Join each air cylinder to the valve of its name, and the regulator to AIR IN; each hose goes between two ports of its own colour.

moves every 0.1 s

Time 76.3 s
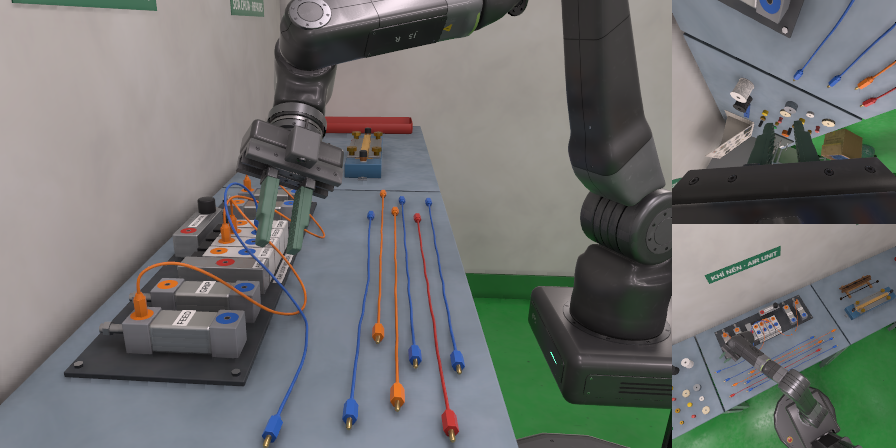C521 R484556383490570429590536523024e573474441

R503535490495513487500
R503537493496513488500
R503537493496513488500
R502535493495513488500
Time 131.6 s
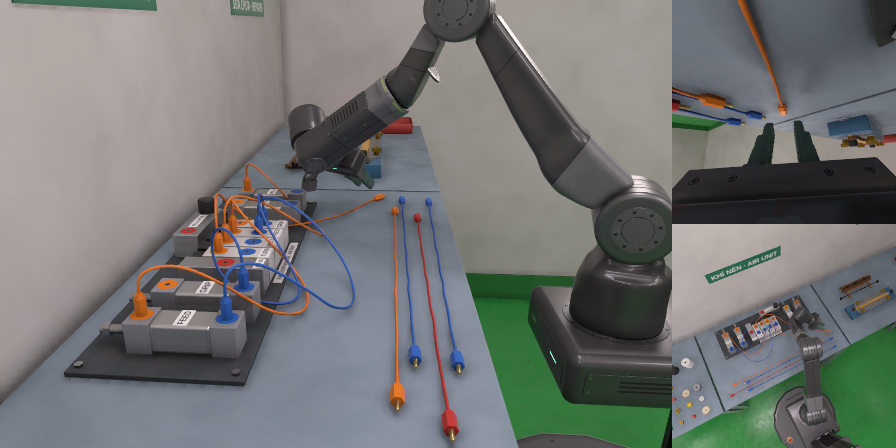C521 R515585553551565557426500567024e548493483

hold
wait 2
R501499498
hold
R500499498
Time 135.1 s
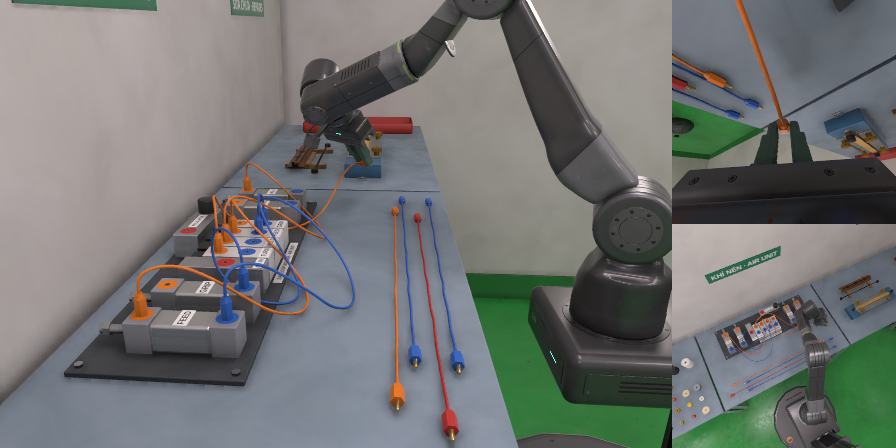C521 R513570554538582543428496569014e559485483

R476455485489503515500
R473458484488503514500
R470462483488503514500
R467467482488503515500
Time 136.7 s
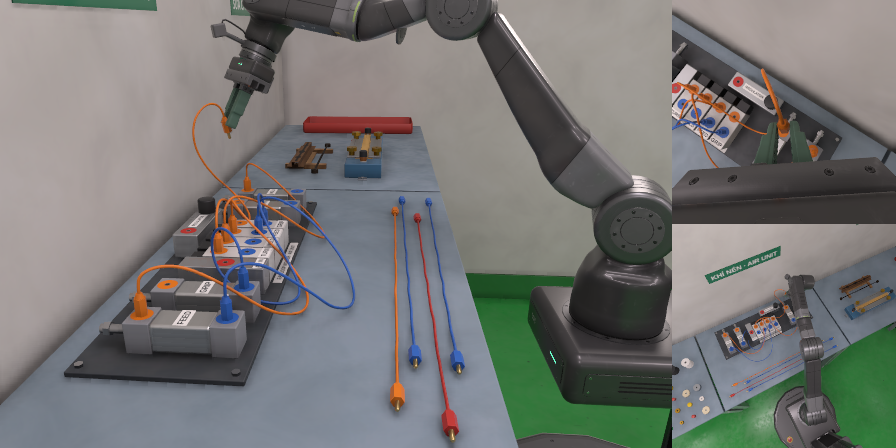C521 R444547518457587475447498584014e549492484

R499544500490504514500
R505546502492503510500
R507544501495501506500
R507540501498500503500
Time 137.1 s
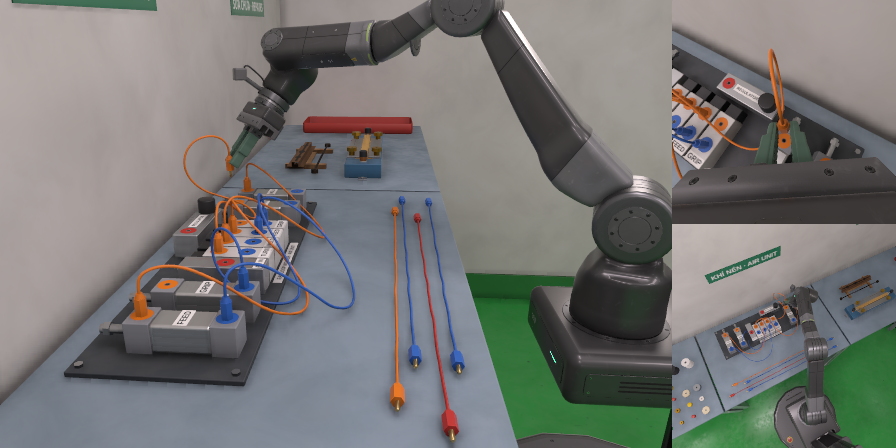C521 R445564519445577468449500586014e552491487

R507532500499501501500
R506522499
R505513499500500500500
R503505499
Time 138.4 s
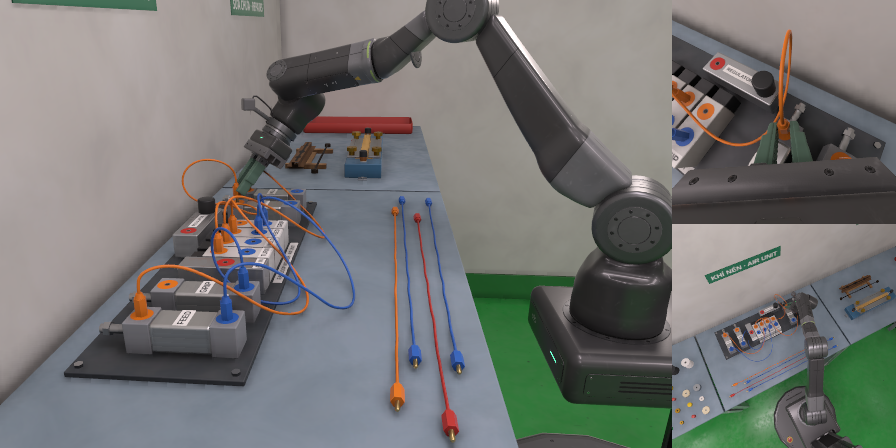C521 R448579519444576467450500587014e551493489

R501507499501500499500
R500512499501500498500
R500515499501500498500
R500518499502500497500
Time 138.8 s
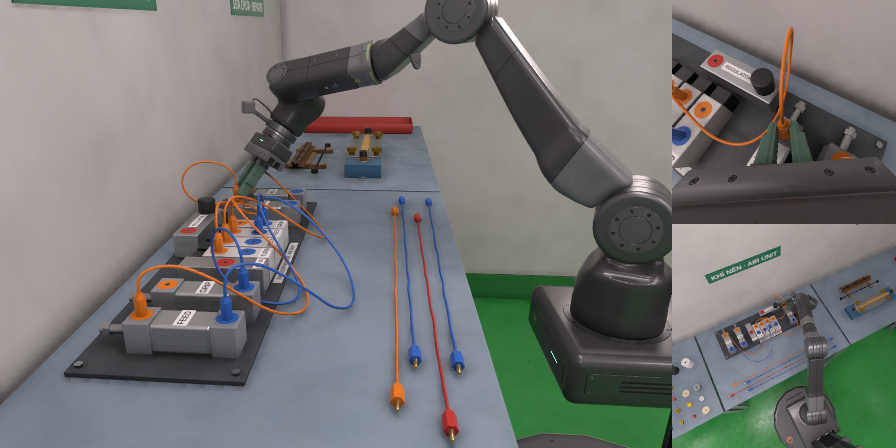C521 R448580519444576468450500587014e550494490

R500520499
R499522499501500496500
R499519498501500496500
hold
R500519498
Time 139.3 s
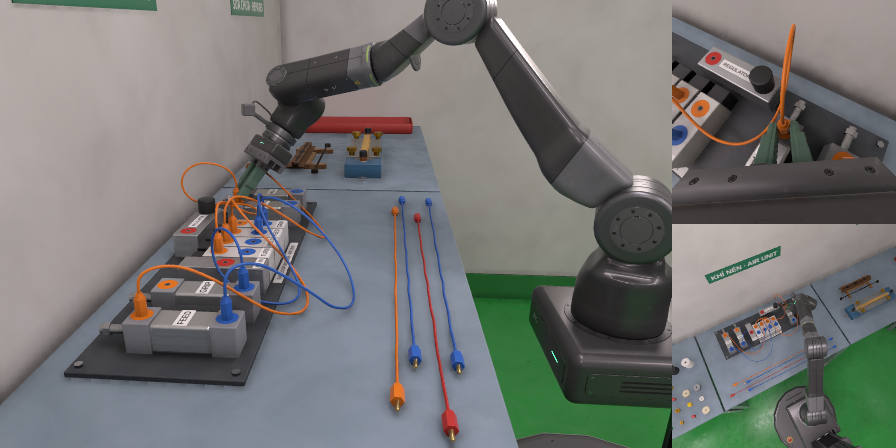C521 R448581519444576468450499587014e549495490

R500518498
R500513499501500497500
R500507499500500498500
R501502499500500499500
R501498499500500500500
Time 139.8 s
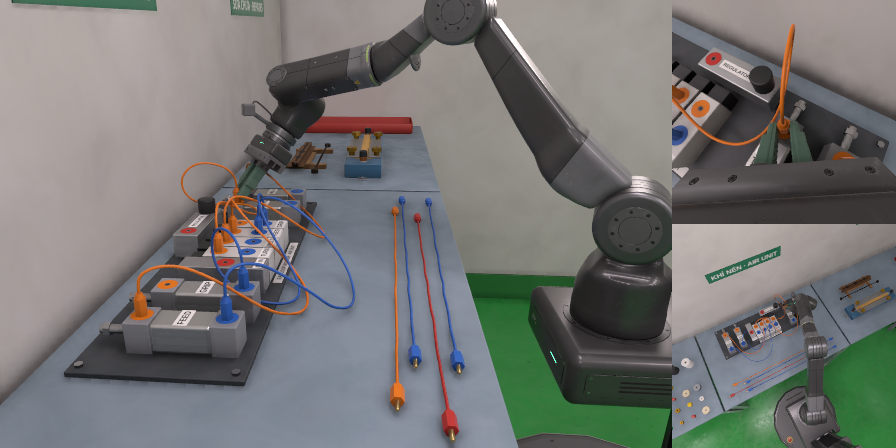C521 R448581519444576468450499587014e550494490

R501497499
hold
hold
R501497499500500500510
hold
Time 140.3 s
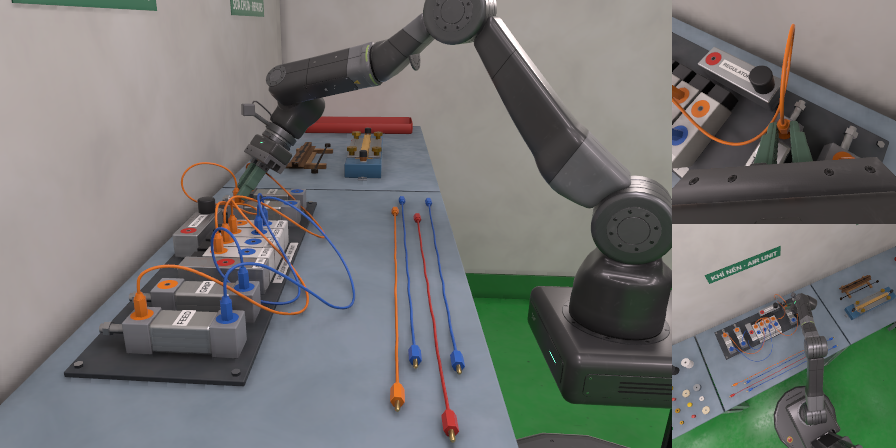C521 R448581519444576468450499587014e550494489

hold
hold
R502497500
R504491501
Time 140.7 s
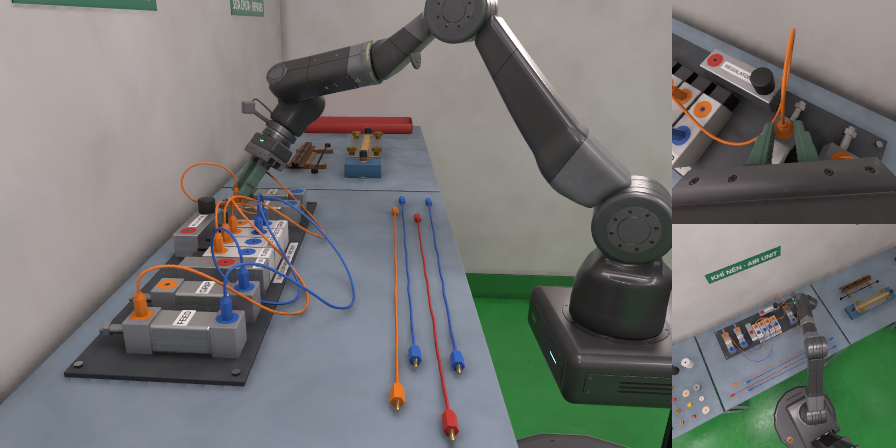C521 R448580519444576468450500587024e550493489

R507480503501499499500
R511468505504497497500
R511460505508495494500
R510456504512494492500
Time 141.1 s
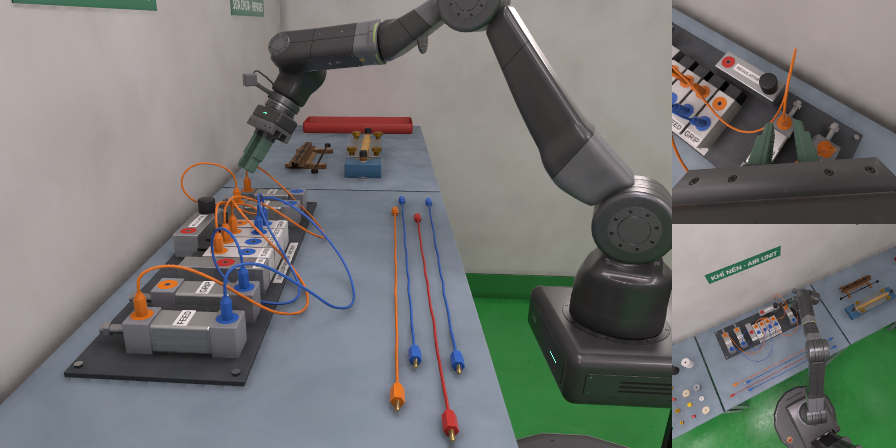C521 R452568521449581471446497584024e555489487

R509455504514493492500
R510455504514493492500
R515460502514493491500
R522468501514493491500
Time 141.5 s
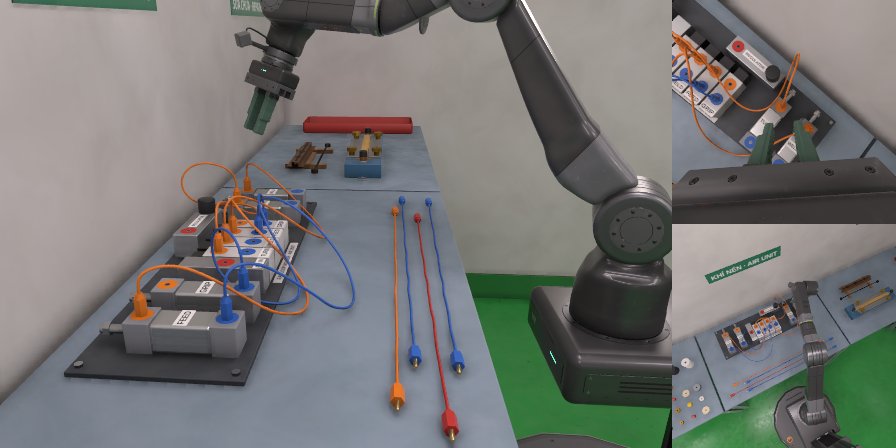C521 R458547523464592486435486575024e557486482

R531478500513492491500
R539487499513492491500
R546495498514493491500
R551500497514493491500
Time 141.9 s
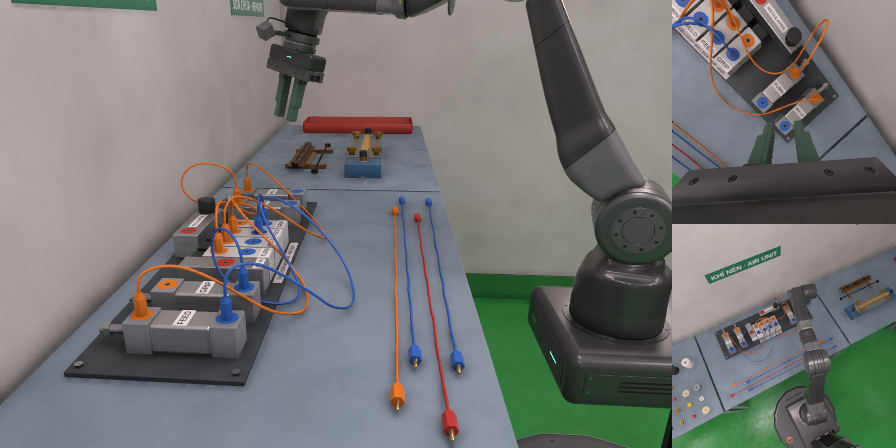C521 R476542523478597503425481563024e567478475

R553502497514493491500
R553503497514493491500
R552503496514492491500
R551504497514492490500
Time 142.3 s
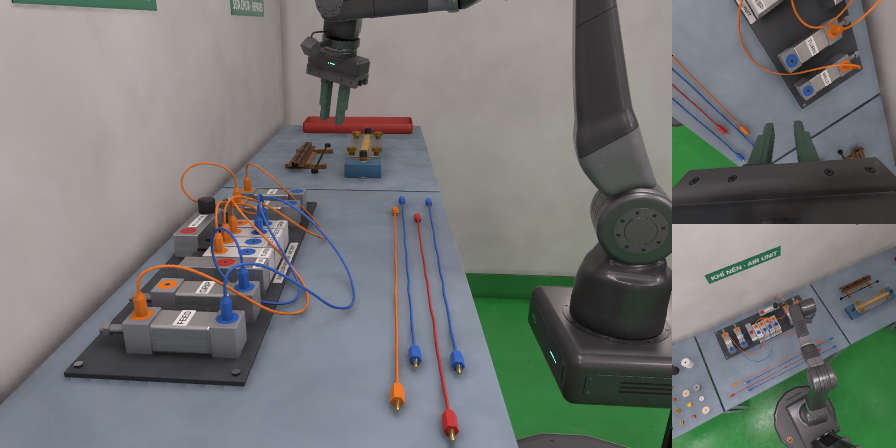C521 R496544522488597520417479552024e583470468

R548507498513493490500
R544512498513493491500
R539518498514493491500
R533524498514493491500
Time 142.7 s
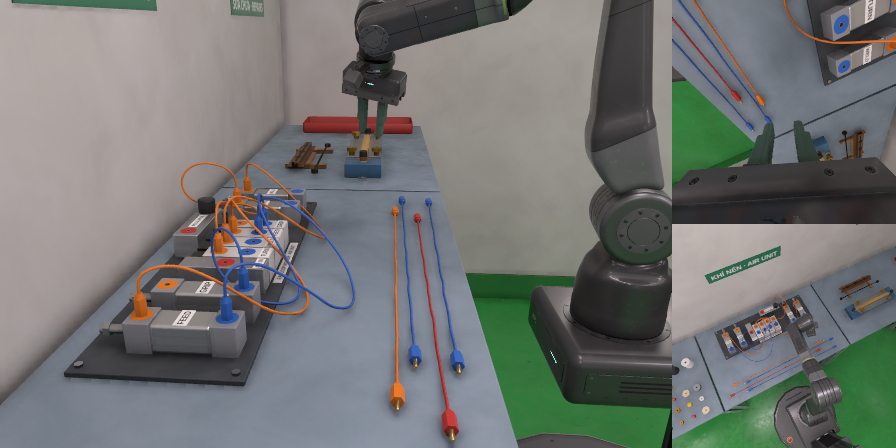C521 R517550521499591541408483536024e596466462

R526532499514493491500
R520538500514493491500
R516543500513493491500
R514545500513493491500
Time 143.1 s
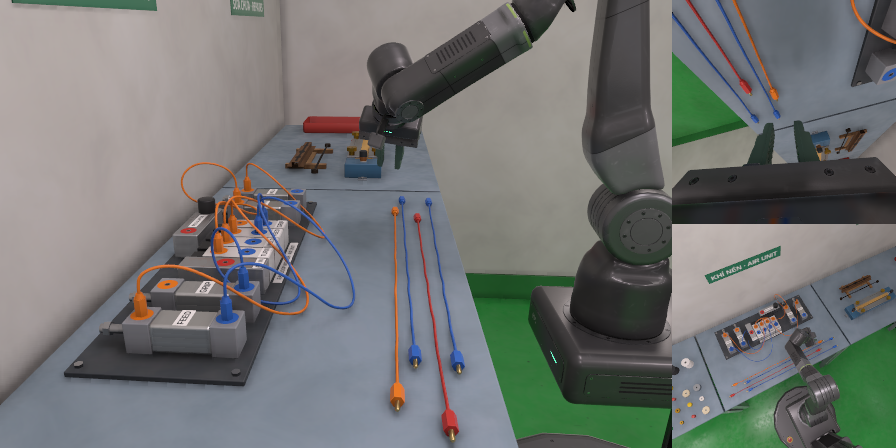C521 R526568521505580560403490522024e593467461

R511543502514493491500
R508539504514492491500
R506530504511493493500
R503518504508495495500
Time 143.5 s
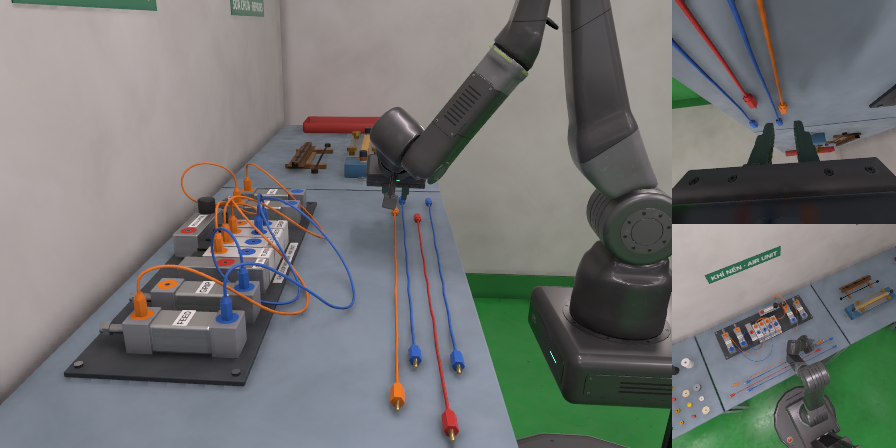C521 R529583523507568573401498512024e578471463

R502508503505497497500
hold
hold
hold
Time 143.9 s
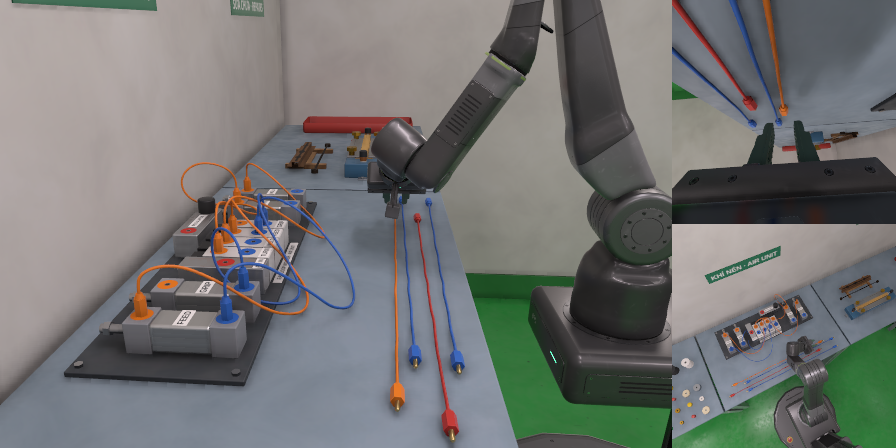C521 R529585523507564576400500509024e575473464

hold
R501503507
R502507515
R502511521
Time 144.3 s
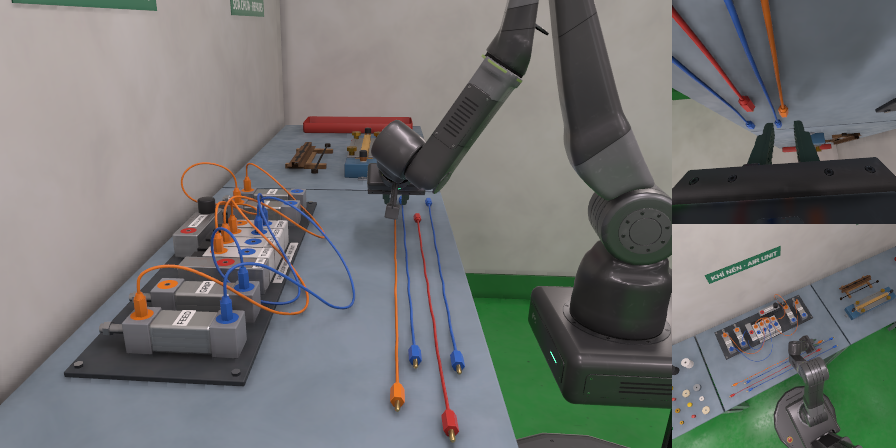C521 R530587528507564576400500509024e573474466

R503512523500501500500
R502513519
R502512513
R501510507
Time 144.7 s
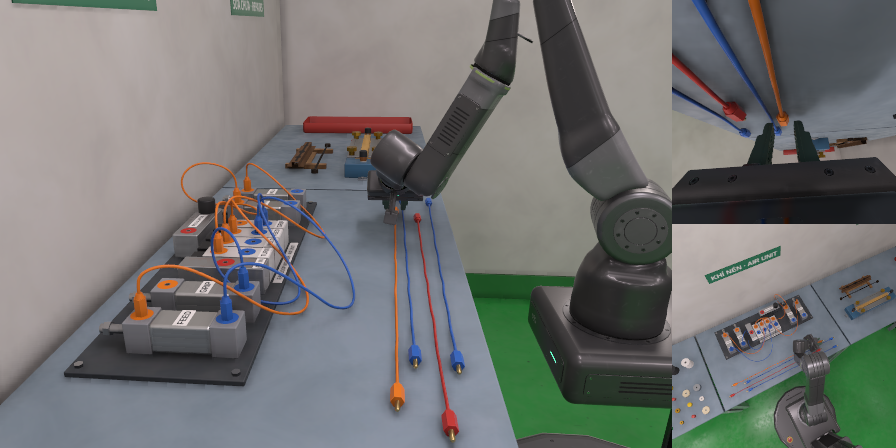C521 R530592535508564576401500510024e568477473

R501507503
R501503501
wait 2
R501499500500500500476
hold
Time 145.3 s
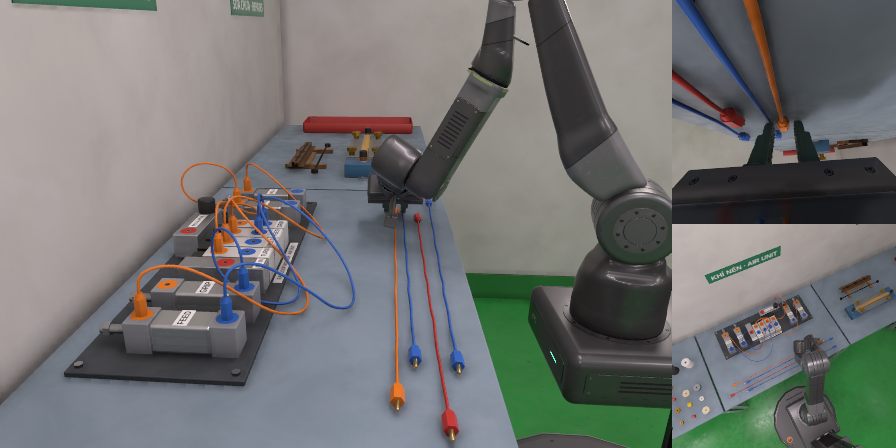C521 R530594536508564576401500510024e567478474

hold
hold
hold
hold
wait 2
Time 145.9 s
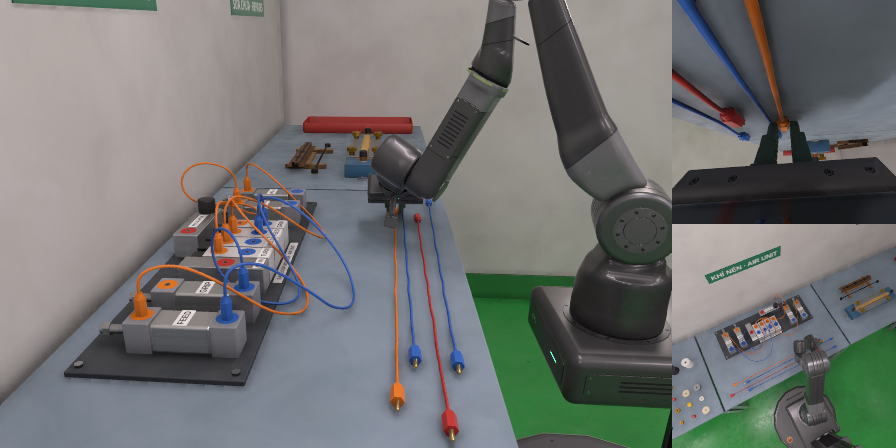C521 R530594536508564576401500510014e567478474

R500490496498500501500
R498480493496501502500
R495468490493502503500
R491460487490502503500
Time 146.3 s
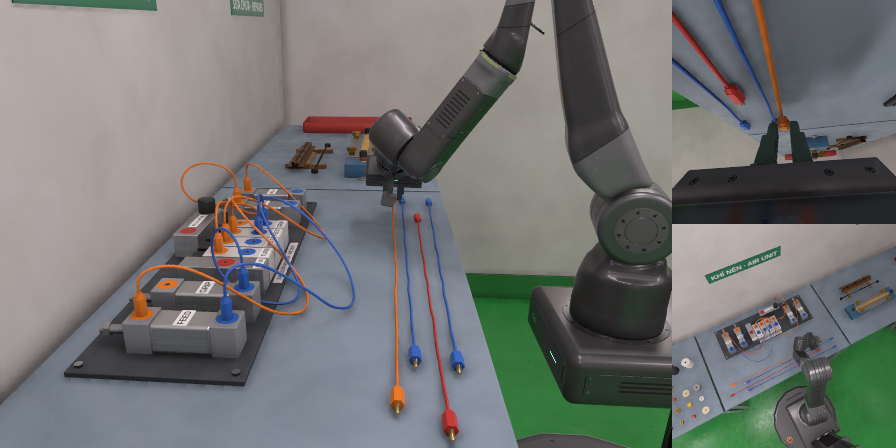C521 R528584533507571570401498512014e575473470

R486455486487503504500
R481455485485504505500
R478455484483504505500
R476456483482504505500
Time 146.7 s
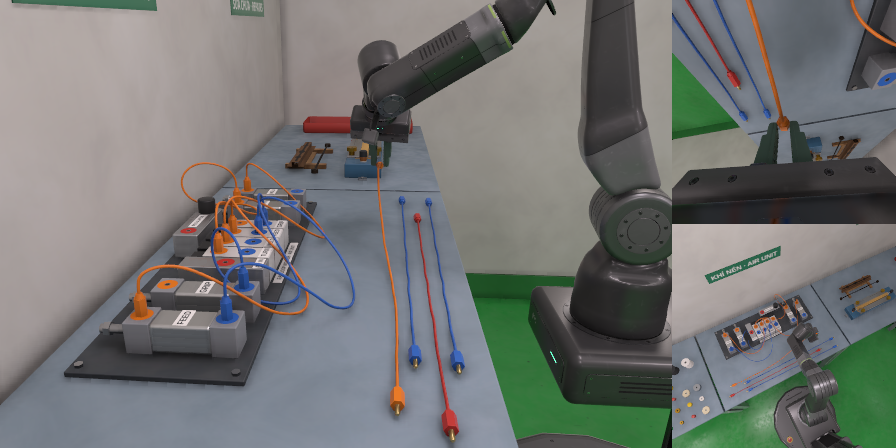C521 R520564526504586551402494518014e589468464

R473459482482504506500
R470463481482504506500
R467469480482504506500
R464474479482504506500
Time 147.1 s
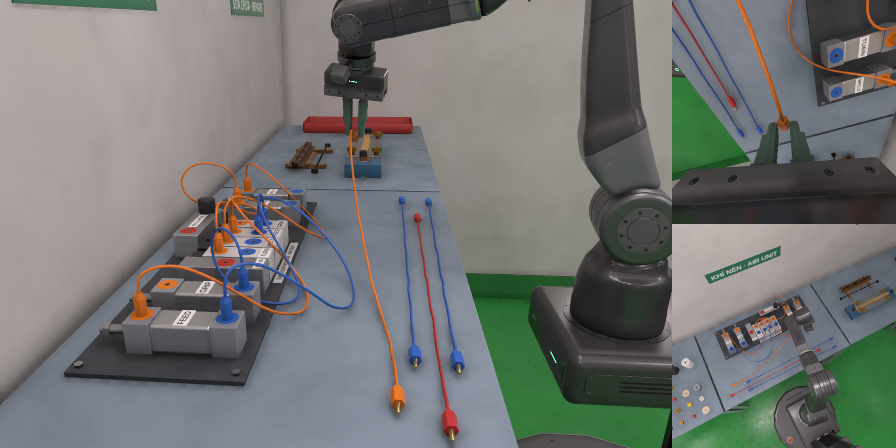C521 R506548517498597526404491526014e588468464

R460480477482504506500
R457485475482504506500
R454491473481504506500
R452494471481504506500
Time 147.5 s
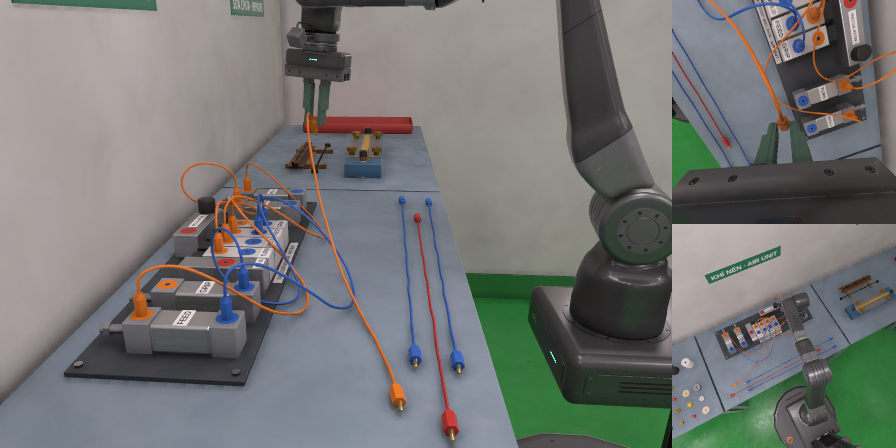C521 R486542506491600498406492534014e576472467

R450496471482504506500
R450496471482504507500
R450497472482504507500
R452498473482504506500
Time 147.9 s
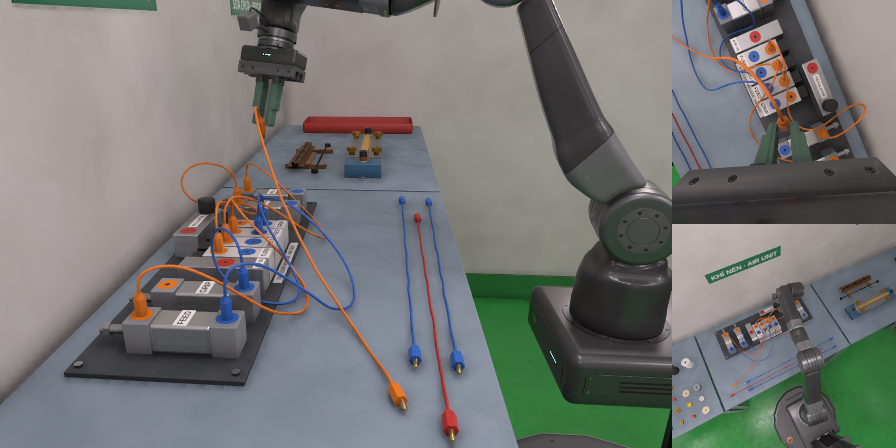C521 R463541493481594473409494541014e562480471

R460507478482505506500
R471519484482505506500
R484533493483504506500
R495544500485504505500
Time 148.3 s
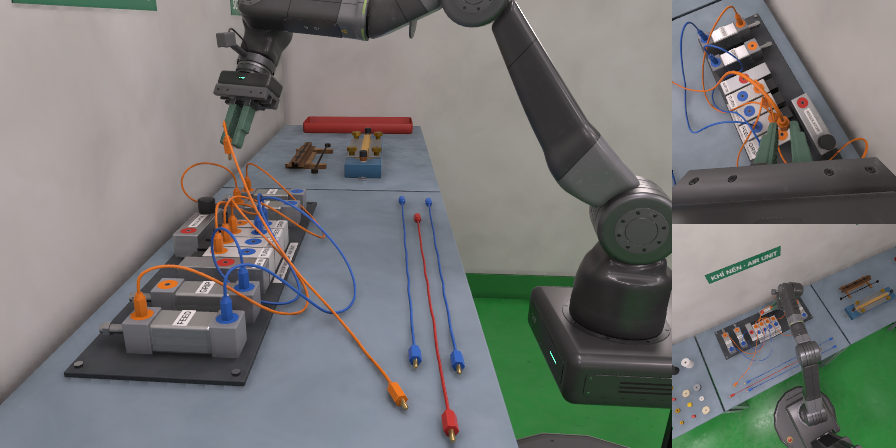C521 R452551487472582450412498547014e553487476

R502548502489504504500
R504546501493502503500
R505541500497501501500
R506534500
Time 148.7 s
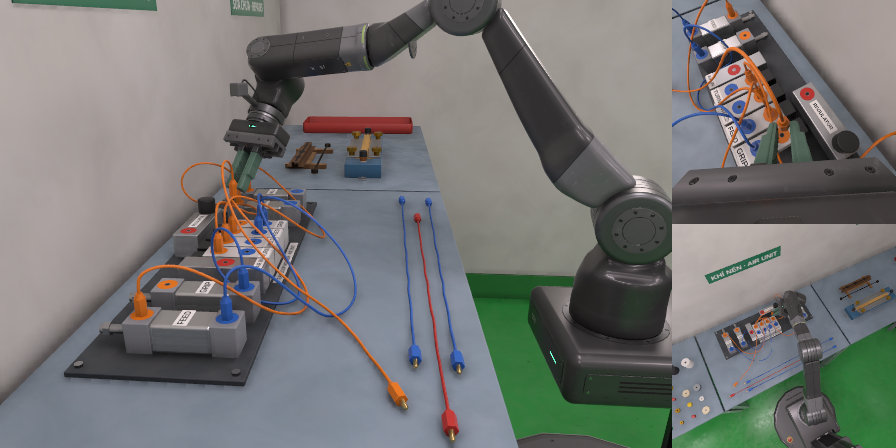C521 R453570488467576444413500550014e550490480

R506523499500500500500
R505513499
R503506500
hold
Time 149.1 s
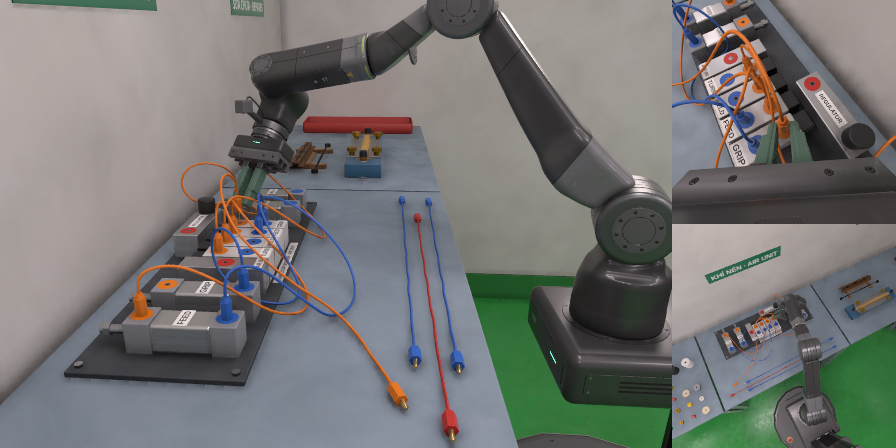C521 R455576488468576444413500550014e549492481

hold
hold
R501502498
R501505497
R501507498
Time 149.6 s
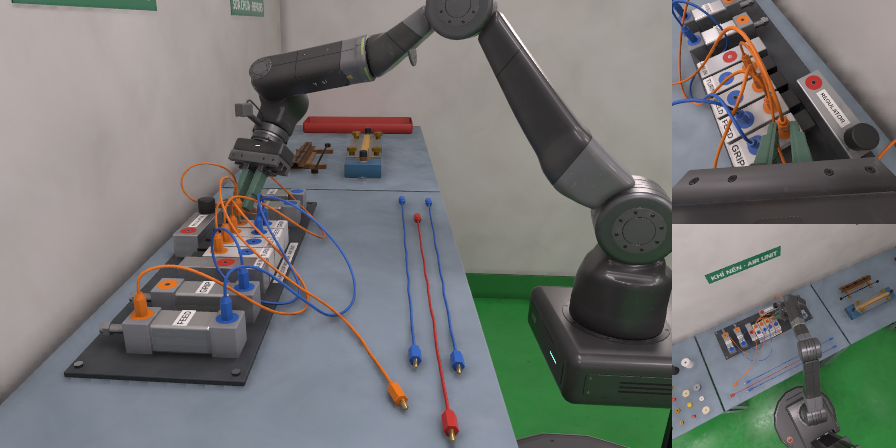C521 R455578487468576444413500550014e549492481

R501507499
R501505499
hold
hold
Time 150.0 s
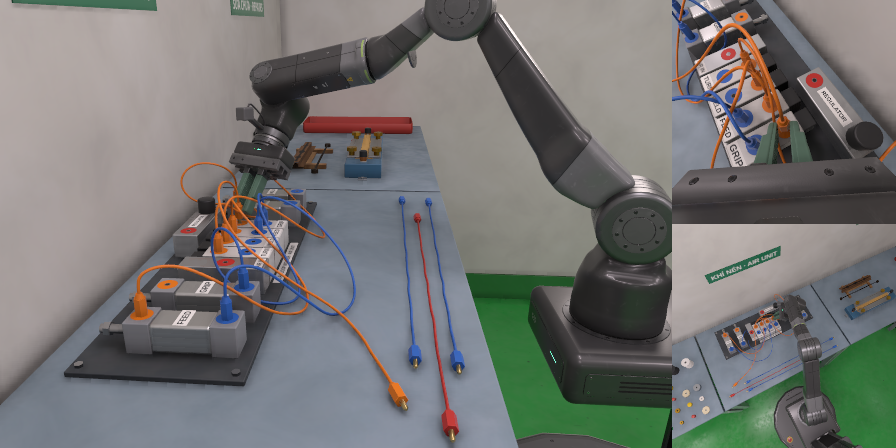C521 R455579488467576444413500550014e548492481

R500506499501500499500
R500511499502500499500
R500514498502500499500
R500516498502500498500
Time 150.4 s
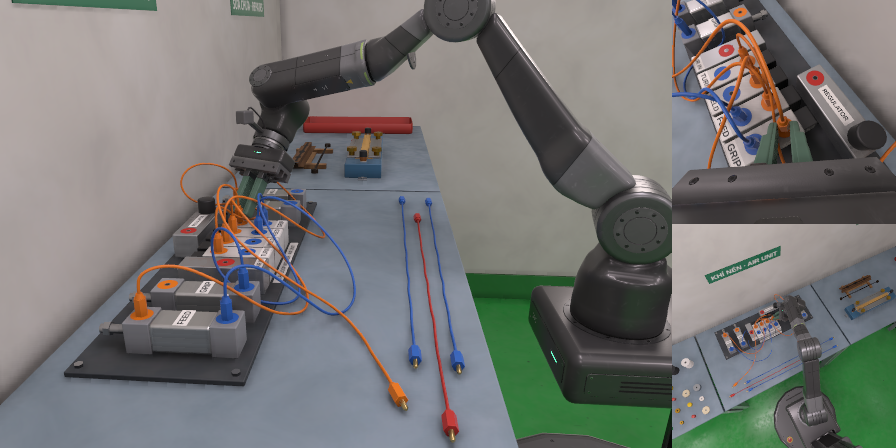C521 R455581488467576444413499550014e548493481

R500519498
R500519498503500497500
R500519497
hold
hold
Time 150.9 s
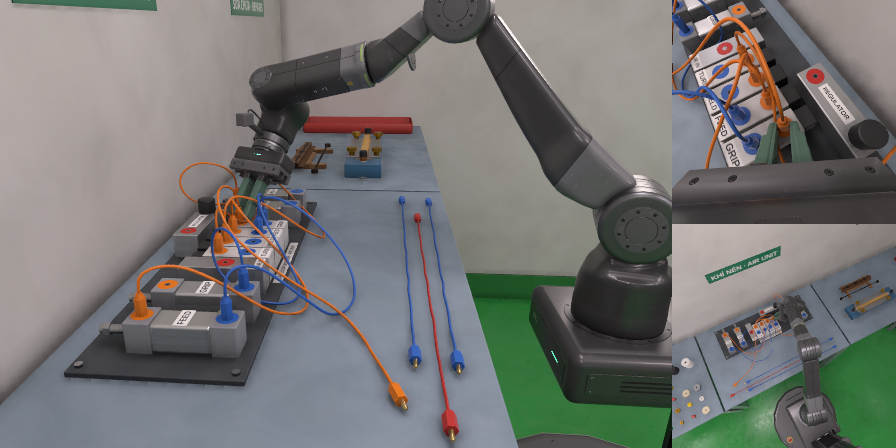C521 R455582488467577445413499550014e547493481

R500518497
R500512498502500498500
R501506498501500498500
R501501498500500499500
R501498498499500500500
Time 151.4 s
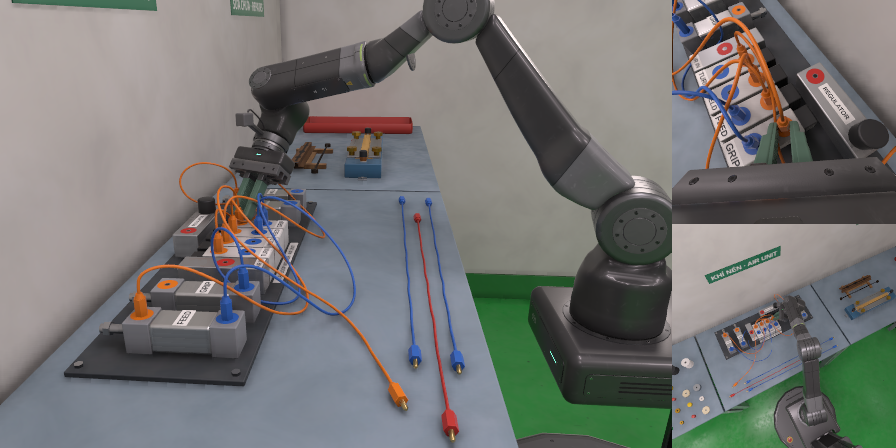C521 R455582488467577445413499550014e548493481

R501497499
hold
hold
R501497498499500500510
hold
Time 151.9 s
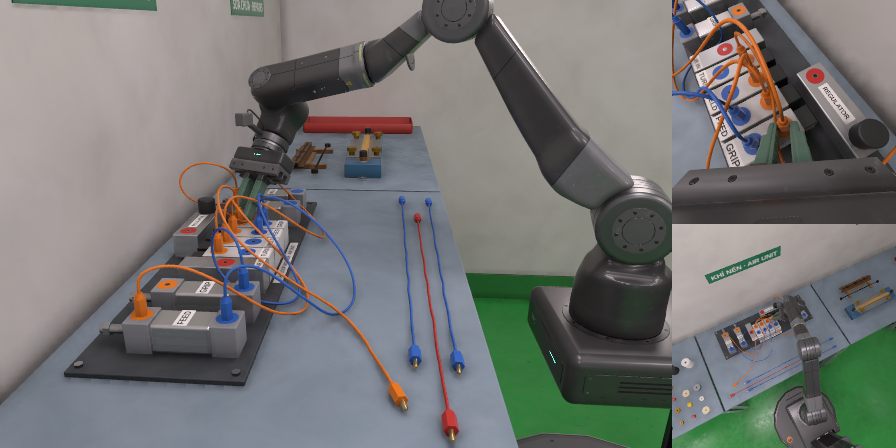C521 R455582488468576444414500550014e548493481

hold
R501497499
R501496501
R503491503
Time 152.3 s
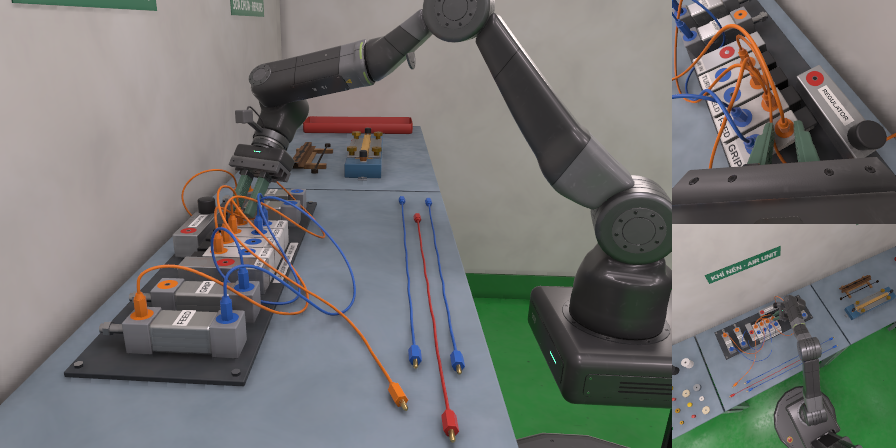C521 R455580488468576444413500550024e548493481

R505481506500501499500
R506469508500504496500
R507461509499508492500
R506458508498511488500
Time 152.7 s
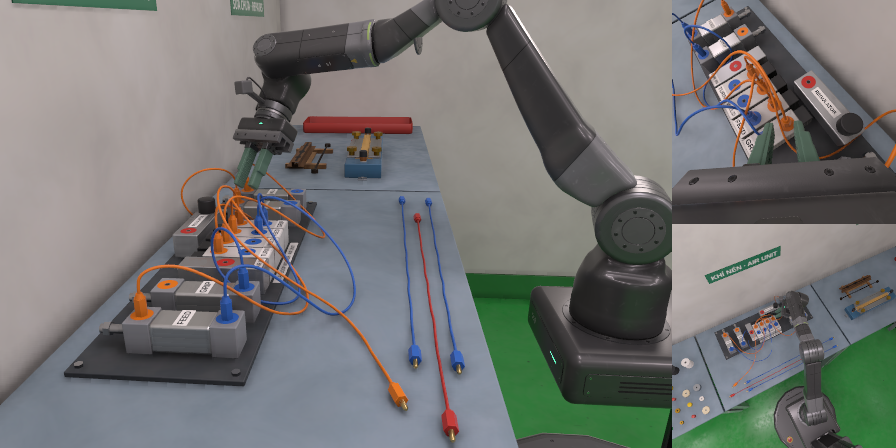C521 R457566491470578445419509557024e552489481

R505456505498512486500
R505456502498512486500
R507460497498513487500
R509466490498513487500
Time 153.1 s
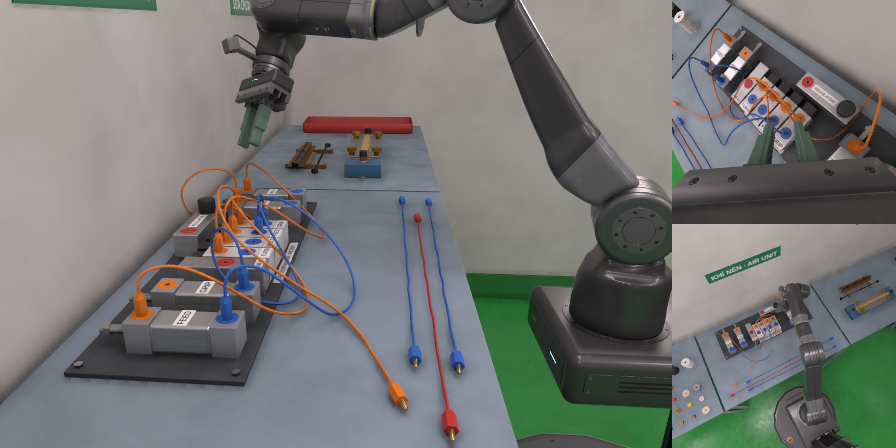C521 R460548492476582448435526572024e555486479

R512474482498512486500
R515482475498512486500
R518490468498513486500
R521496461498513486500
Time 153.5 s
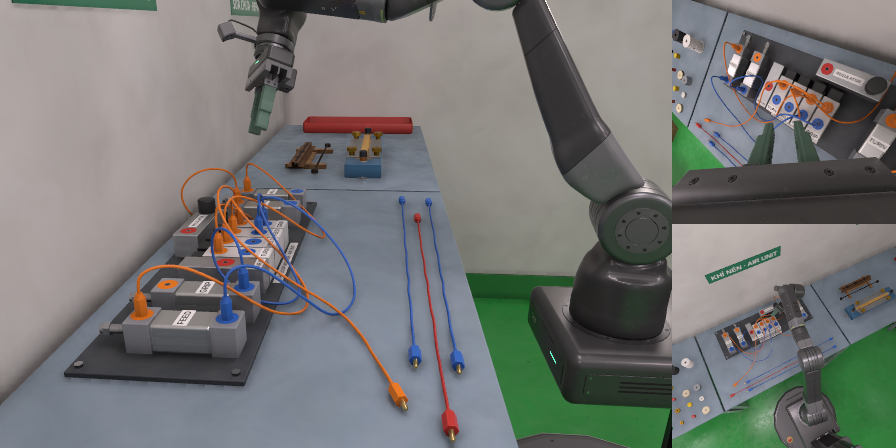C521 R465541482483585450454539580024e560482473

R522500458498512487500
R523501458498512487500
R523501458498512486500
R523501457498513486500
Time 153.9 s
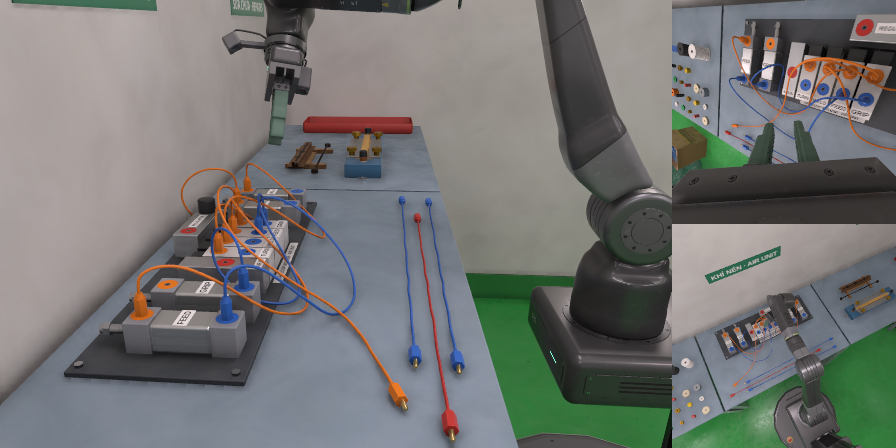C521 R476542461493586450483549586024e568476465

R523501457498513486500
R523500457498512486500
R522501457498512487500
R522501457498513487500
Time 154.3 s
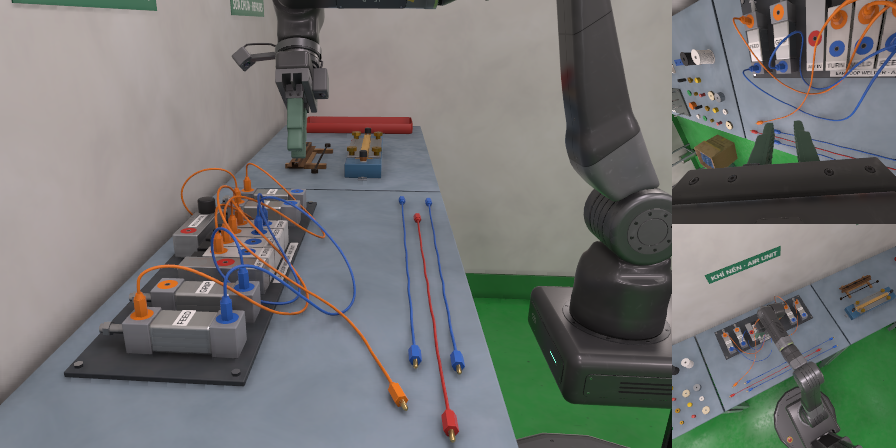C521 R486542442500586448510552585024e575472458

R523500457497513486500
R523500457497512486500
R523501457498512486500
R523500457498513487500
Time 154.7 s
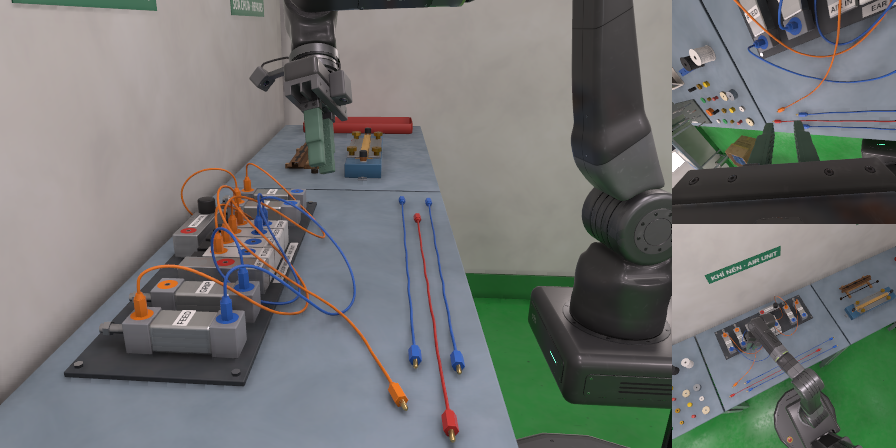C521 R495543425507583445534550580024e581470453

R522501459498513487500
R521504460497512486500
R519508463497512486500
R517513468498513487500
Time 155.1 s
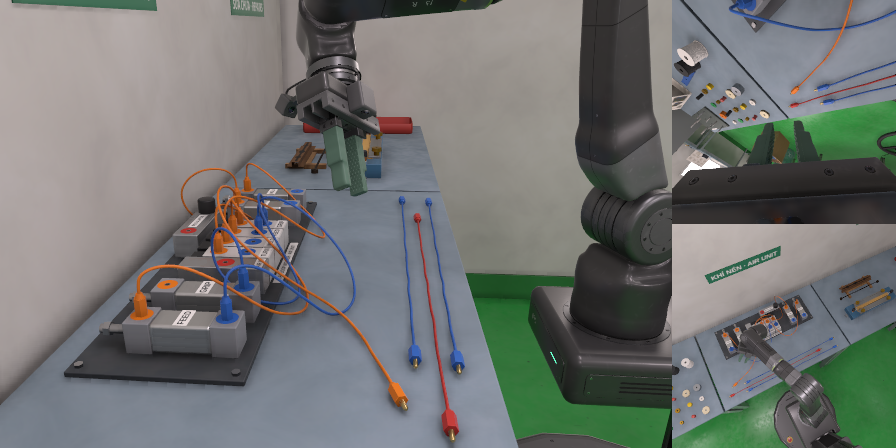C521 R504546405514579440561541567024e585469449

R516519473498513487500
R513526477498513486500
R510532482498512486500
R508538487497512487500
